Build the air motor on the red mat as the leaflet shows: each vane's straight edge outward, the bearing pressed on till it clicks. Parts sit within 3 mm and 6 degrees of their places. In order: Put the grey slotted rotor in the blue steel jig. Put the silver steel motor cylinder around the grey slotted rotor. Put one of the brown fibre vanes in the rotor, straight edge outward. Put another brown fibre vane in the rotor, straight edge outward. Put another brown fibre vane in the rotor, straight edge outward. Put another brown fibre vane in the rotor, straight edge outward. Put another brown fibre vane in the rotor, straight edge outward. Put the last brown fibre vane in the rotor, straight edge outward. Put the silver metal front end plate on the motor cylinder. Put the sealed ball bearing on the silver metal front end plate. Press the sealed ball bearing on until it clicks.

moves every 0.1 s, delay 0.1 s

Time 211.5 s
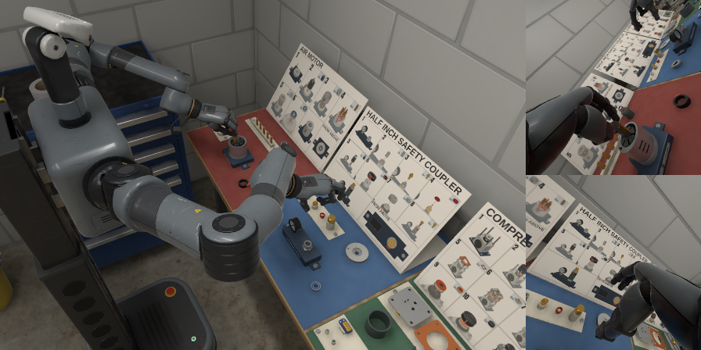C546 R541719434533594509591466524078t517499623i528594625m506594625r487540567e486643345 L470732521544588515411542517000t519452620i525439623m506456575r487460567e351668551

L499504501
L500504500
L500504500
L500504500
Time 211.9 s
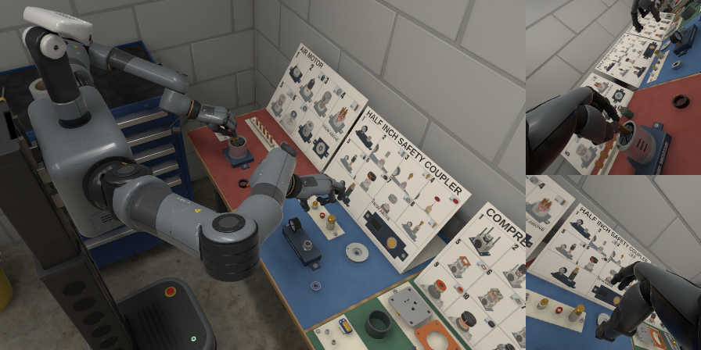C546 R541719434533594509591466524078t517499623i528594625m506594625r487540567e486643345 L470733521545588515411542517000t519452620i525439623m506456575r487460567e350670551

hold
L500501500
hold
hold
hold
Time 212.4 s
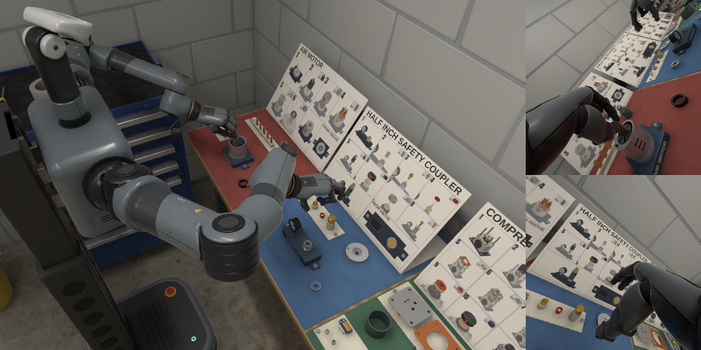C546 R541719434533594509591466524078t517499623i528594625m506594625r487540567e486643345 L470734521545588515411542517000t519452620i525439623m506456575r487460567e350670551

L500502500
L500505500
L500509499
L500511499
L500510500
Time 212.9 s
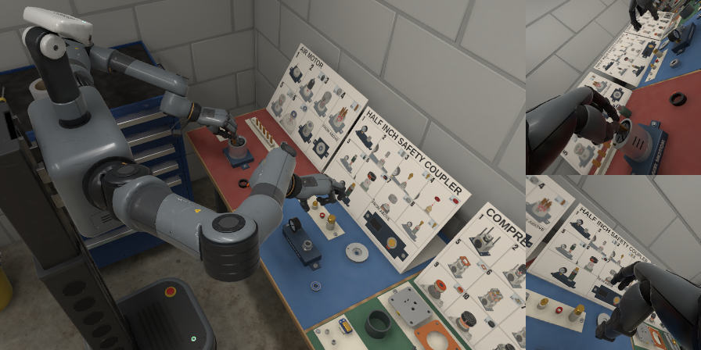C546 R541719434533594509591466524078t517499623i528594625m506594625r487540567e486643345 L470737521545588515411542517000t519452620i525439623m506456575r487460567e351673551

L500506500
L500503500
hold
hold
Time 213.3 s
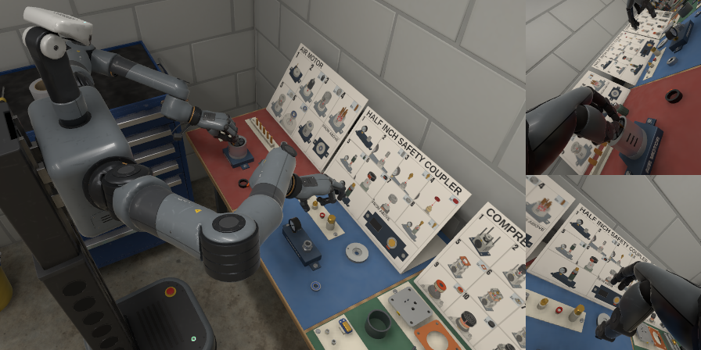C546 R541719434533594509591466524078t517499623i528594625m506594625r487540567e486643345 L470739521545588515411542517000t519452620i525439623m506456575r487460567e351674551

hold
Lt498510503i500501500
Lt498513504i500501500
Lt498513504i500501500
Lt499505502i500500499
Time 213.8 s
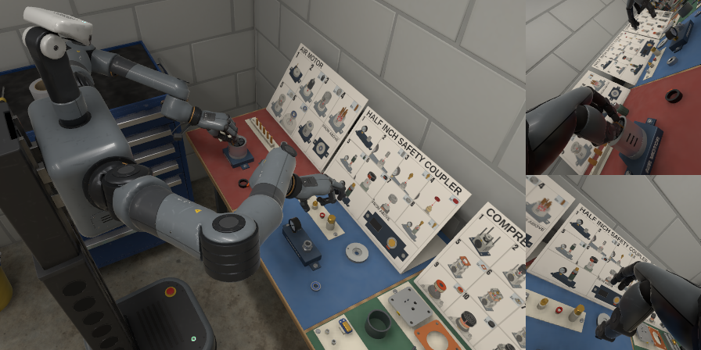C546 R541719434533594509591466524078t517499623i528594625m506594625r487540567e486643345 L470739521545588515411542517000t517461623i525439623m506456575r487460567e351674551

Lt500498500i500500499
Lt501493498
Lt501492497i500501500
Lt501495498
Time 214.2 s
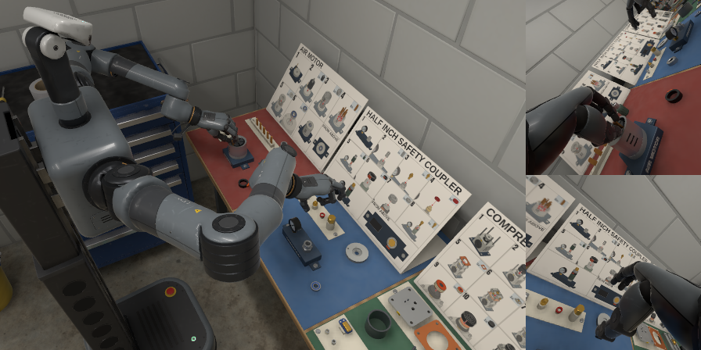C546 R541719434533594509591466524078t517499623i528594625m506594625r487540567e486643345 L470739521545588515411542517000t517458622i525438623m506456575r487460567e351674551

Lt501500500
Lt500502501i500501500
Lt500503501
hold
Lt499515502i500498502
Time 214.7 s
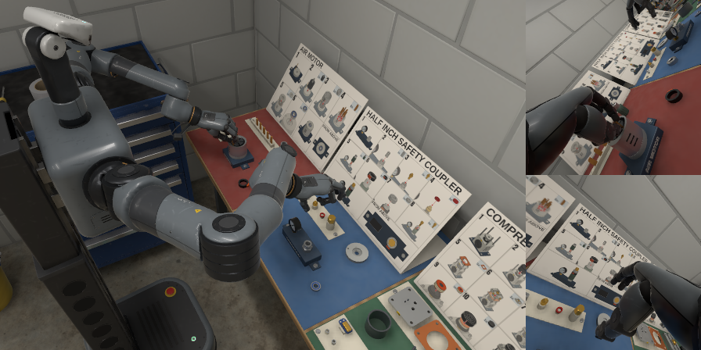C546 R541719434533594509591466524078t517499623i528594625m506594625r487540567e486643345 L470739521545588515411542517000t518458622i525438623m506456575r487460567e351674551

L500496500i500497502
L500491500
L501484501499499501500t499506500
L502479504498497501500t500502500
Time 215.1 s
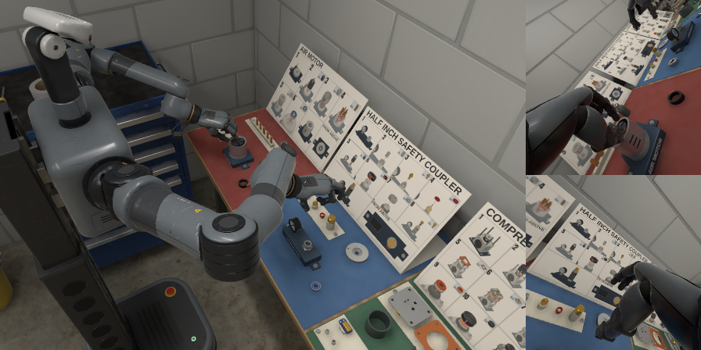C546 R541719434533594509591466524078t517499623i528594625m506594625r487540567e486643345 L470735521544589514411542516009t517471624i525435625m506456575r487460567e351671551

L506480513495491501500
L511484523492485502500i500501500
L517491535489479504500t500499500
L520499543487473505500
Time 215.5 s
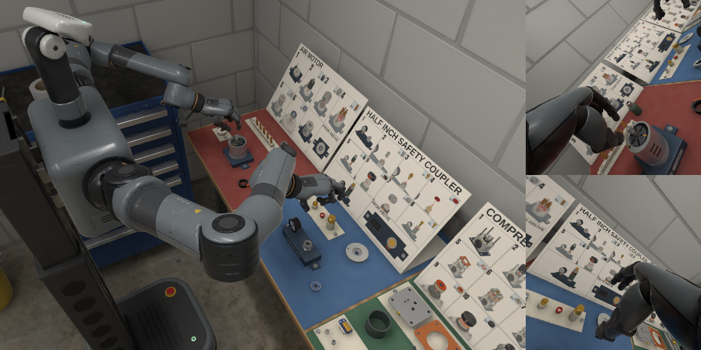C546 R541719434533594509591466524078t517499623i528594625m506594625r487540567e486643345 L475729530538592513408539492010t517472624i525436625m506456575r487460567e353670552

L522506545487471505500
L522511545489471505500
L520517542490472505500
L518521539492473505500e532529496
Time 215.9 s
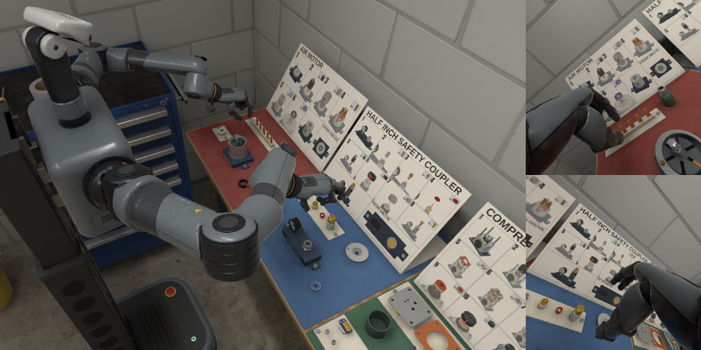C546 R541719434533594509591466524078t517499623i528594625m506594625r487540567e486643345 L483734549525597509418526449009t517471624i525436625m506456575r487460567e365681553

L517524537494475505500e534527494
L516526533495477505500
L513525527496481504500
L509522520498486503500
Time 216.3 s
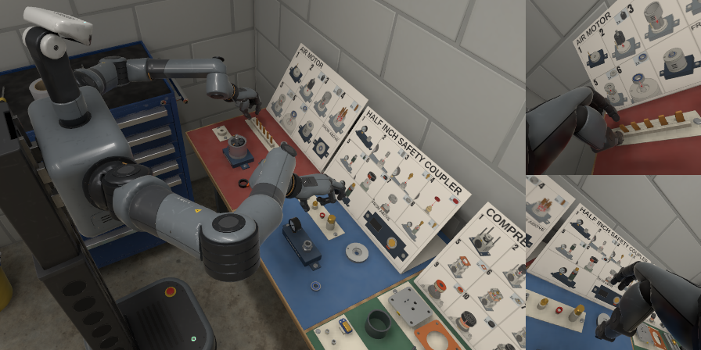C546 R541719434533594509591466524078t517499623i528594625m506594625r487540567e486643345 L490745563514599506438513422009t517471624i525436625m506456575r487460567e378690550

L505518511500492502500
L502514504
L500509501
L499505500
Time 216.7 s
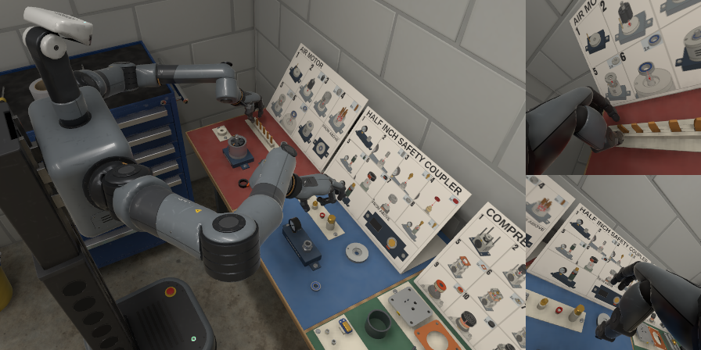C546 R541719434533594509591466524078t517499623i528594625m506594625r487540567e486643345 L491751566512599506444512418009t517471624i525436625m506456575r487460567e382693549

L500502500
hold
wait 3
L500500499
L500500497
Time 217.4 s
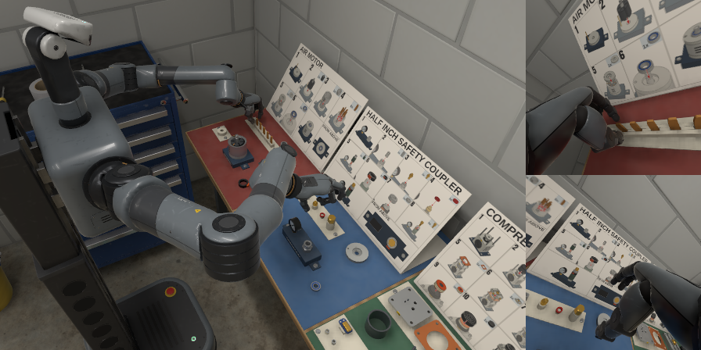C546 R541719434533594509591466524078t517499623i528594625m506594625r487540567e486643345 L491752566512599506444512418009t517471624i525436625m506456575r487460567e382693548

L500500496
L500500496500500499500
hold
hold
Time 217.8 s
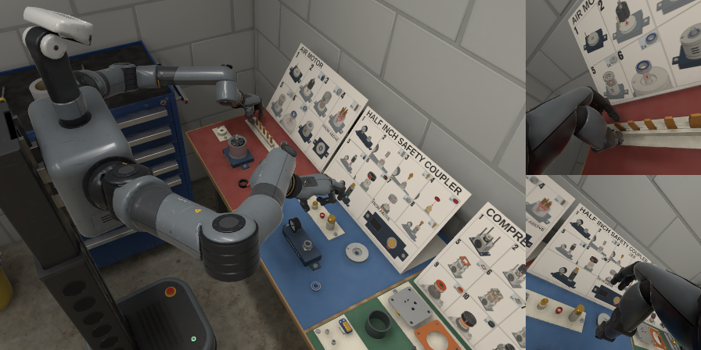C546 R541719434533594509591466524078t517499623i528594625m506594625r487540567e486643345 L491752565513599506444513418009t517471624i525436625m506456575r487460567e382693548

hold
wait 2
Lt499493499i499505498
Lt500492499
Lt500492499i499505498
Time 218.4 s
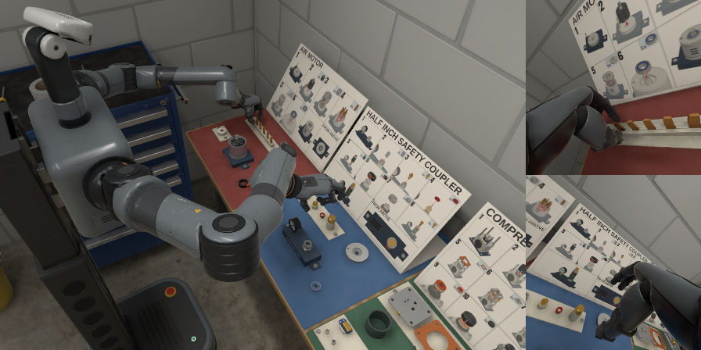C546 R541719434533594509591466524078t517499623i528594625m506594625r487540567e486643345 L491752565513599506444513418002t516466623i525440623m506456575r487460567e382693548

Lt501493499i499505498
Lt501493499i499505498
Lt501492498i499505498
Lt502492498i500505498
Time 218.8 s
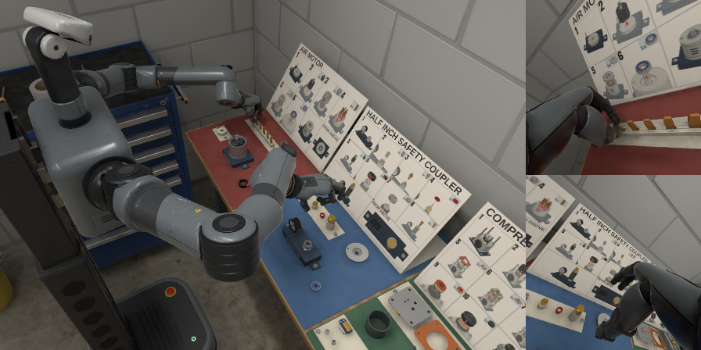C546 R541719434533594509591466524078t517499623i528594625m506594625r487540567e486643345 L491752565513599506444513418000t517459622i524444622m506456575r487460567e382693548

Lt502491497
Lt502491497
Lt503490496
Lt503490496
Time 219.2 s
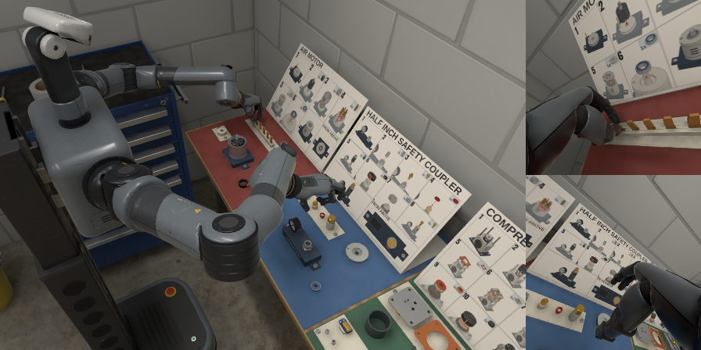C546 R541719434533594509591466524078t517499623i528594625m506594625r487540567e486643345 L491752565513599506444513418000t518457622i524443622m506456575r487460567e382693548

hold
L500499500
L500497500
L500494499
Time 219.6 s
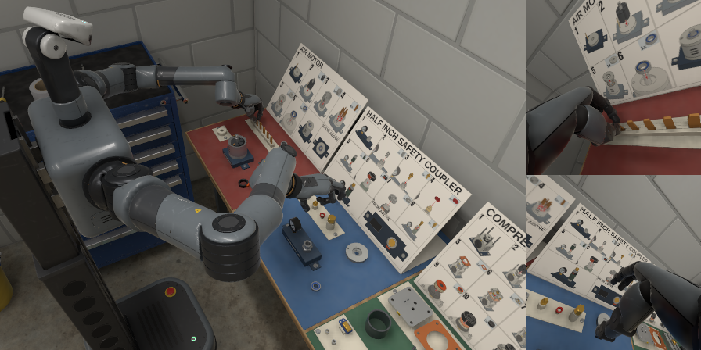C546 R541719434533594509591466524078t517499623i528594625m506594625r487540567e486643345 L491751565513599506444513418000t518456621i525442622m506456575r487460567e382693548

L499488496
L497480493
L495471487
L494464481e496490504
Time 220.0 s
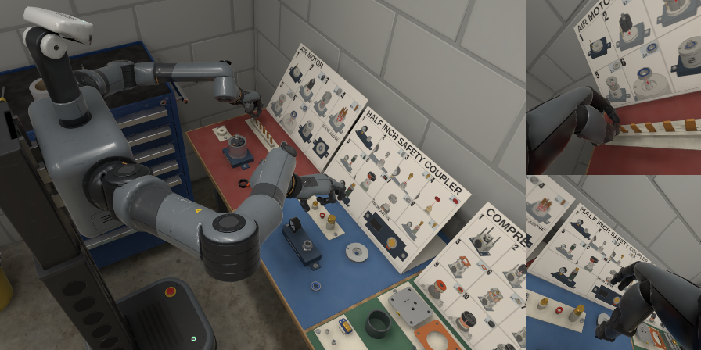C546 R541719434533594509591466524078t517499623i528594625m506594625r487540567e486643345 L490743562513599506444513418000t518456621i525442622m506456575r487460567e381690550

L492461475e497490504
L490462470500500501500e498489504
L489469464e500492503
L487477460501501501500
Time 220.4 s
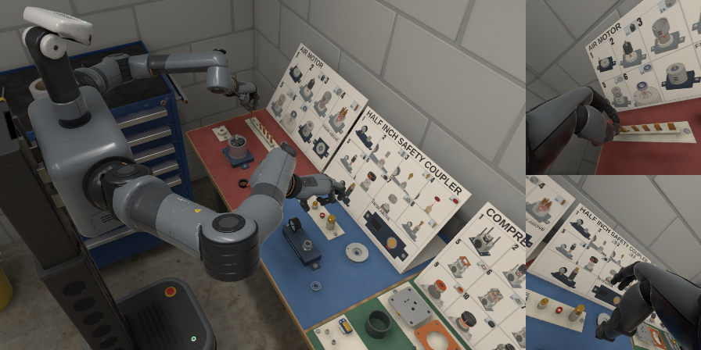C546 R541719434533594509591466524078t517499623i528594625m506594625r487540567e486643345 L486727549513599507444513418000t518456621i525442622m506456575r487460567e379686552

L485486454
L484492451501501501500
L485498452
L488502459501500501500
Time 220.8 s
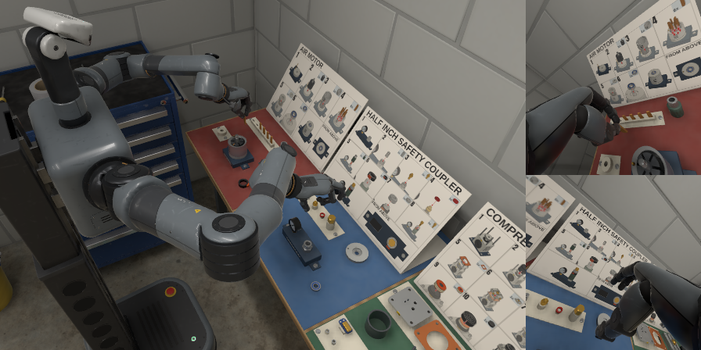C546 R541719434533594509591466524078t517499623i528594625m506594625r487540567e486644345 L479723530513599509442514420000t518456621i525442622m506456575r487460567e381686551

L491508470e512497499
L494513482e508492501
L496516491e504492502
L498516496e502497501
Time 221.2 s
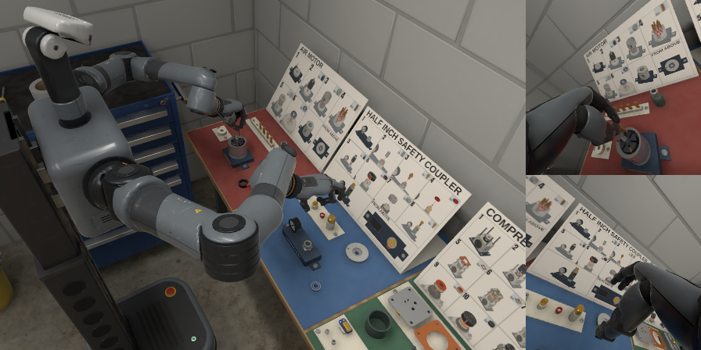C546 R541719434533594509591466524078t517499623i528594625m506594625r487540567e486643345 L476728520512599509442514420000t518456621i525442622m506456575r487460567e385684551

L500511498e501501500
L500507499
hold
hold
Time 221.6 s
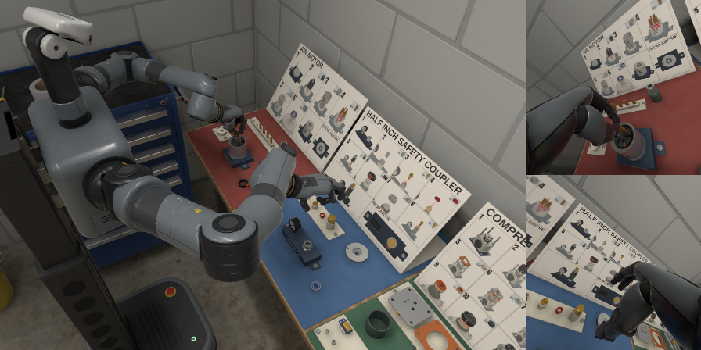C546 R541719434533594509591466524078t517499623i528594625m506594625r487540567e486644345 L476731520511599509442514420000t518456621i525442622m506456575r487460567e385684551

L500500500
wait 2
L499501499501502501500
L499502499501503502500
L499503499501502503500
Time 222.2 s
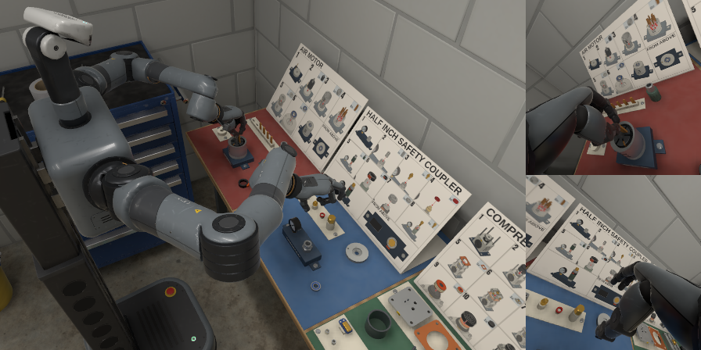C546 R541719434533594509591466524078t517499623i528594625m506594625r487540567e486644345 L476732519510599510440514421000t518456621i525442622m506456575r487460567e385684551

L499505499501502503500
L500506499
L500505500
L500504500
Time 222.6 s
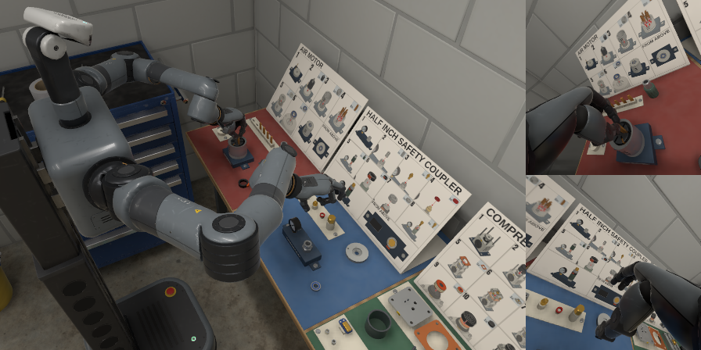C546 R541719434533594509591466524078t517499623i528594625m506594625r487540567e486644345 L476734519508599510438513422000t518456621i525442622m506456575r487460567e386685551

L500503500
hold
hold
hold
L499502500
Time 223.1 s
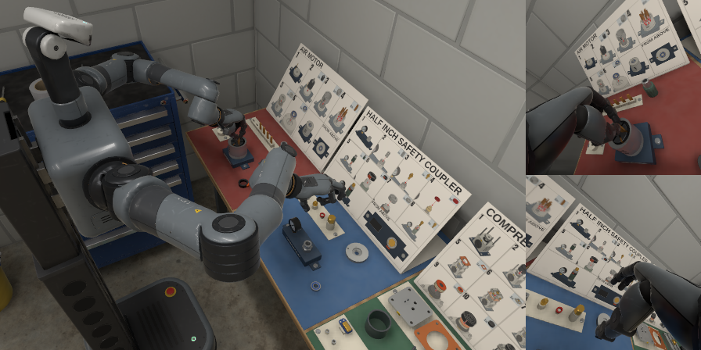C546 R541719434533594509591466524078t517499623i528594625m506594625r487540567e486644345 L476735519508599510438513422000t518456621i525442622m506456575r487460567e386685551

L499506501
L500509501
L500511500
L500510500
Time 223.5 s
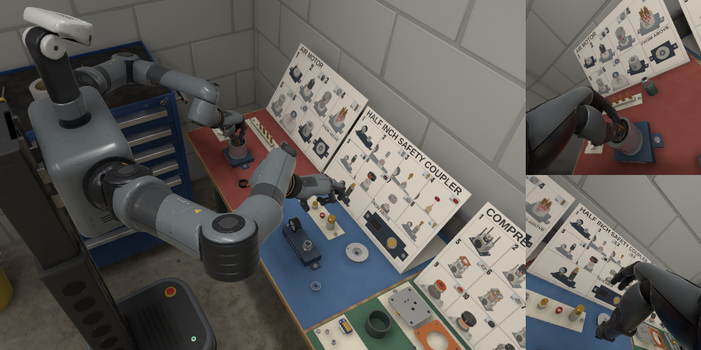C546 R541719434533594509591466524078t517499623i528594625m506594625r487540567e486644345 L476738519508599510438513422000t518456621i525442622m506456575r487460567e385686551

L500507500
hold
L500501500
hold
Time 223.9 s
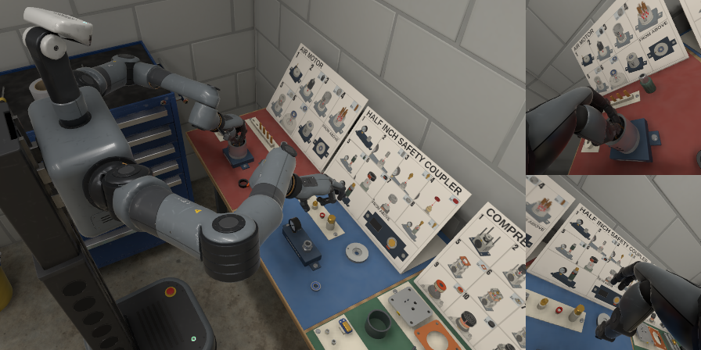C546 R541719434533594509591466524078t517499623i528594625m506594625r487540567e486644345 L476740519508599510438513422000t518456621i525442622m506456575r487460567e385687550

hold
Lt498507502i500501500
Lt498512503i500501500
Lt498513503i500501500
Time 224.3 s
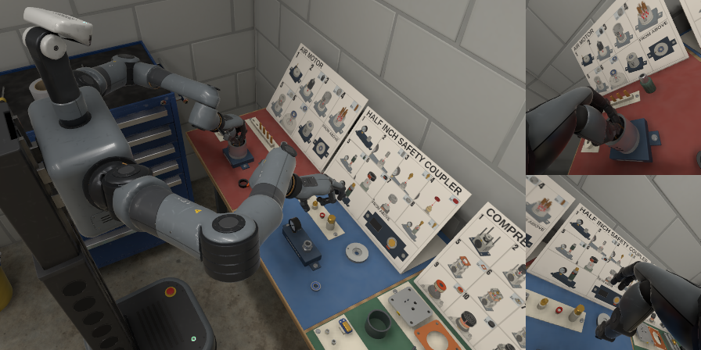C546 R541719434533594509591466524078t517499623i528594625m506594625r487540567e486644345 L476740519508599510438513422000t517459622i525442622m506456575r487460567e385687550

Lt499506502i500500499
Lt500502501
Lt501498500
L499501499t501496499i500500501
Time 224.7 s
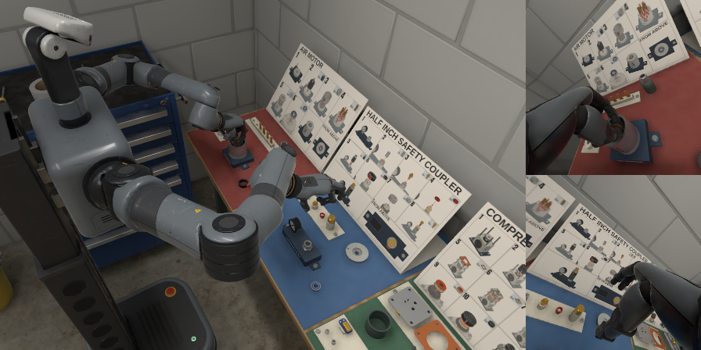C546 R541719434533594509591466524078t517499623i528594625m506594625r487540567e486644345 L476740519508599510438513422000t516463624i525442622m506456575r487460567e385687550

hold
Li500501500
Lt500501500
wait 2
L500495500t500510501i501494503
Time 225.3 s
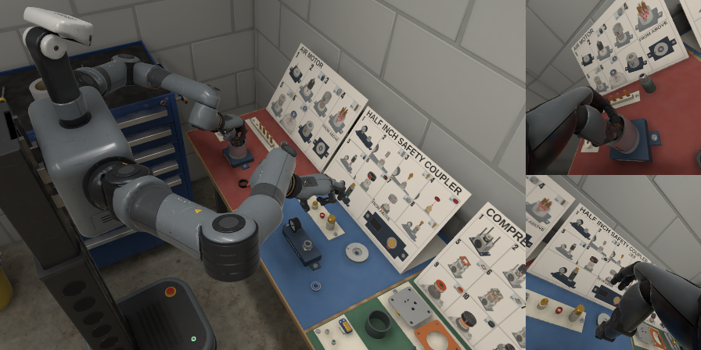C546 R541719434533594509591466524078t517499623i528594625m506594625r487540567e486644345 L476740519508599510438513422000t517461623i525442622m506456575r487460567e385687550

L500490500i501493503
L500483502t500508500
L502478506i500499500
L507479516499499499500
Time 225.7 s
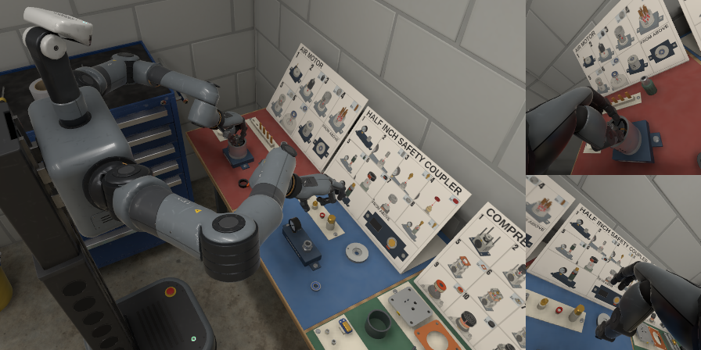C546 R541719434533594509591466524078t517499623i528594625m506594625r487540567e486644345 L476735520508599510438513422009t517471624i525435625m506456575r487460567e385684551

L513484526e495493503
L517493537499498499500
L520503545499498499500
L521511546498498498500
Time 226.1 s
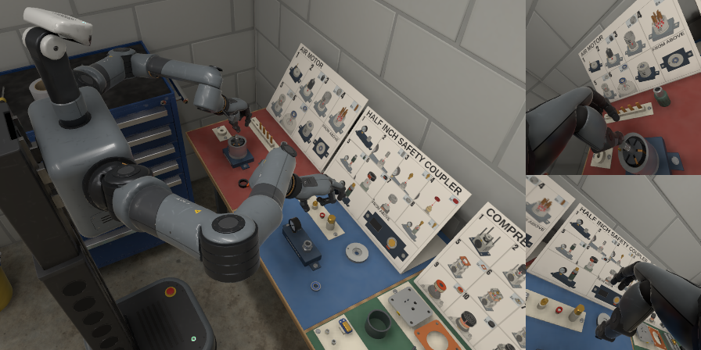C546 R541719434533594509591466524078t517499623i528594625m506594625r487540567e486644345 L482730533509599509440513421009t517471623i525436625m506456575r487460567e384681552

L520518544
L518525540499499498500
L516529535499499498500
L513529528499499498500
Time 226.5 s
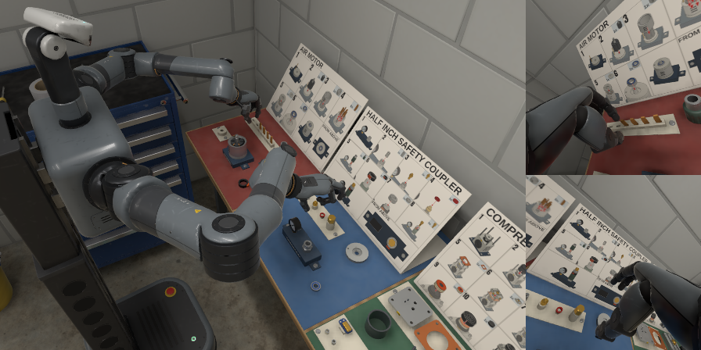C546 R541719434533594509591466524078t517499623i528594625m506594625r487540567e486644345 L491739551511599507442512419009t517471623i525436625m506456575r487460567e385684552

L510527520
L505522511500499499500
L502516504
L500510501
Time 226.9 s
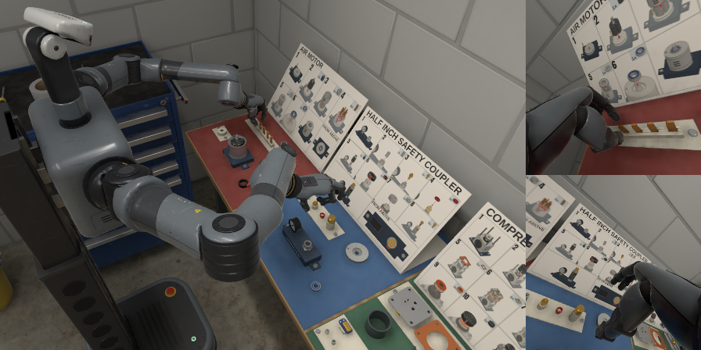C546 R541719434533594509591466524078t517499623i528594625m506594625r487540567e486644345 L495749558512599506444511418009t517471623i525436625m506456575r487460567e387687550

L500506500
hold
hold
hold
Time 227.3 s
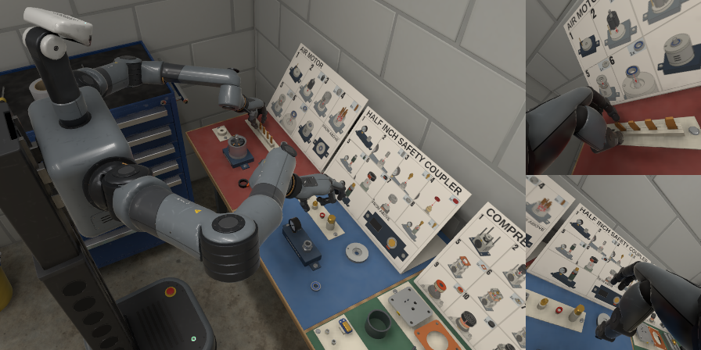C546 R541719434533594509591466524078t517499623i528594625m506594625r487540567e486644345 L495752558512599506444512418009t517471623i525436625m506456575r487460567e387688550

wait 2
Lt499494500i499505499
Lt500493499
Lt500493499i500505498
Lt501492498i499505498
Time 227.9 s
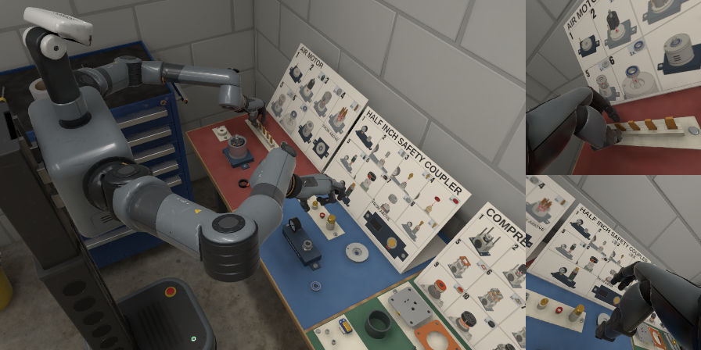C546 R541719434533594509591466524078t517499623i528594625m506594625r487540567e486644345 L495752558512599506444512418000t517465623i525441624m506456575r487460567e387688550

Lt501493499i500505498
Lt501493499i500505498
Lt501494499i499505498
Lt501493498
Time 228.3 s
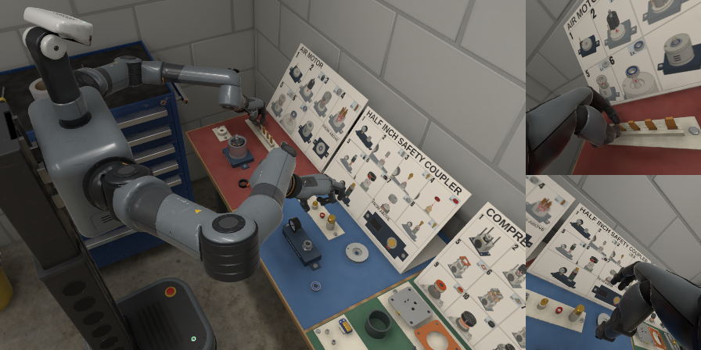C546 R541719434533594509591466524078t517499623i528594625m506594625r487540567e486644345 L495752558512599506444512418000t517459622i524444622m506456575r487460567e387688550

Lt502492498
Lt502491497
Lt502491497
Lt503490497
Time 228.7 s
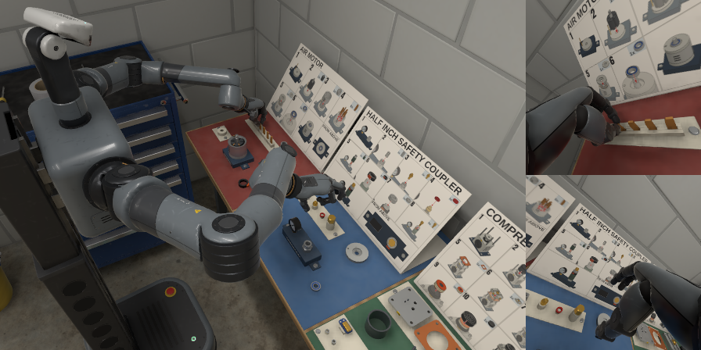C546 R541719434533594509591466524078t517499623i528594625m506594625r487540567e486644345 L495752558512599506444512418000t518457622i524443623m506456575r487460567e387688550

Lt503490496
L500498500
L500495500
L498487497500498500500
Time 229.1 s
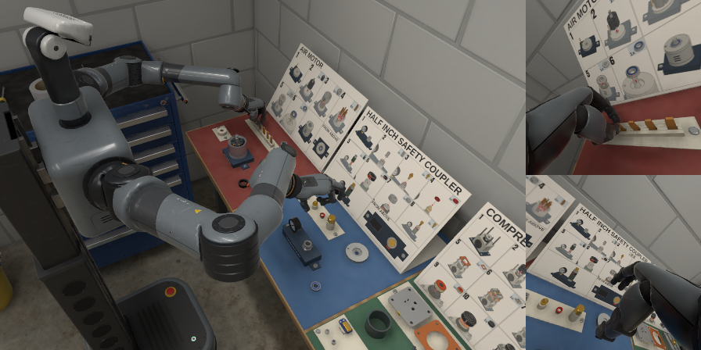C546 R541719434533594509591466524078t517499623i528594625m506594625r487540567e486644345 L495751558512599506444512418000t518455621i525442623m506456575r487460567e387688550

L497480492500494500500e501498500
L494472486500489501500
L492466479500484501500
L490465471500479501500e519489499
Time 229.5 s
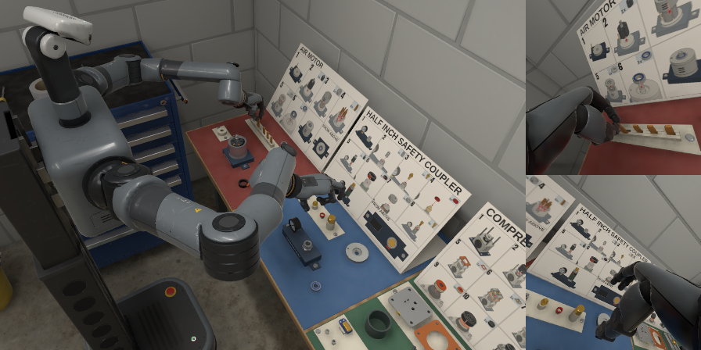C546 R541719434533594509591466524078t517499623i528594625m506594625r487540567e486643345 L492739553511599507457511410000t518455621i525442623m506456575r487460567e389686550

L487470465500474501500e528482498
L484478460500469501500e538477494
L483485456501466501500e544480488
L484492455501466501500e547473484
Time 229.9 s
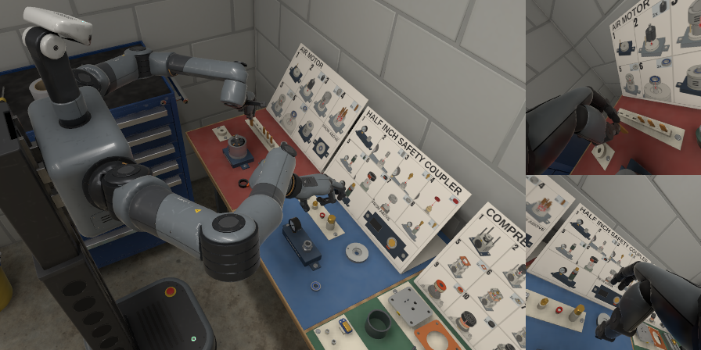C546 R541719434533594509591466524078t517499623i528594625m506594625r487540567e486644345 L485730536505599511499511401000t518455621i525442623m506456575r487460567e403678548

L485498460501469501500e547457481
L488501471502475501500e537459482
L491503481501482501500e525473485
L494506489500490501500e514486491
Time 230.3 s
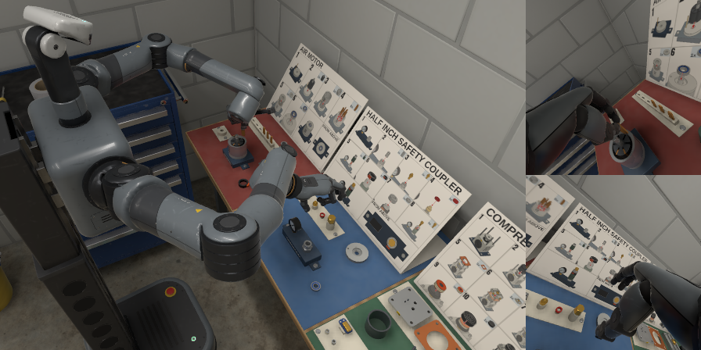C546 R541719434533594509591466524078t517499623i528594625m506594625r487540567e486643345 L480730523499599514534513407000t518455621i525442623m506456575r487460567e419663541

L497505496e506495496
Le502498498
L500501500
hold
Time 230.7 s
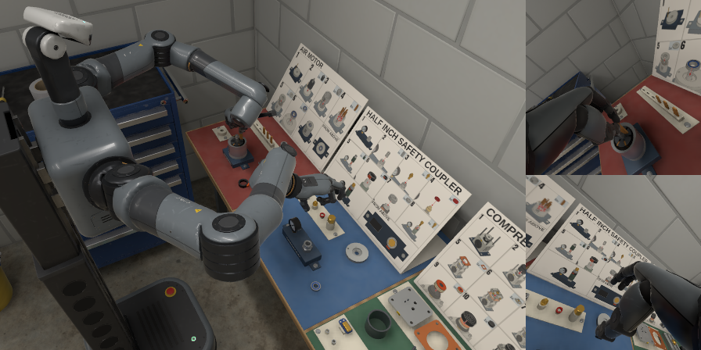C546 R541719434533594509591466524078t517499623i528594625m506594625r487540567e486643345 L479731522498599514537513408000t518455621i525442623m506456575r487460567e420661540

L500501500
hold
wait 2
L500500499501499501500
L501501499503499502500e508496495
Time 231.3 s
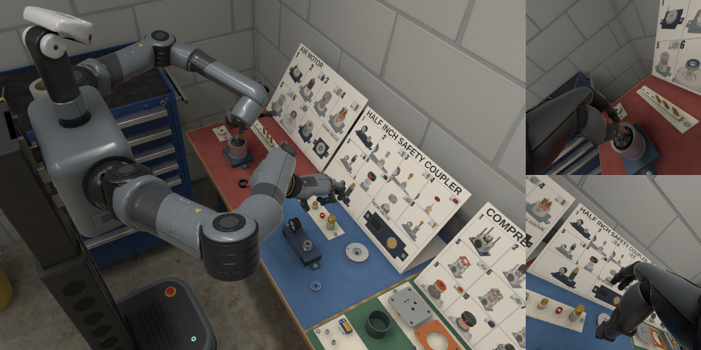C546 R541719434533594509591466524078t517499623i528594625m506594625r487540567e486643345 L479732521497599514537514408000t518455621i525442623m506456575r487460567e421662539

L502503498504500503500
L502503497505500504500e513496489
L502504497505499504500
L501504498504500503500e510496490
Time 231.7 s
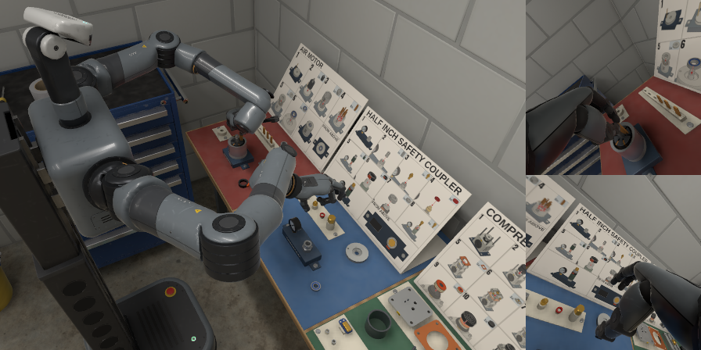C546 R541719434533594509591466524078t517499623i528594625m506594625r487540567e486644345 L480733521492597521537522410000t518455621i525442623m506456575r487460567e426660535

L500504499e508494493
L500503500e505496496
L500503500500500500500e503497497
L500503500e503496497
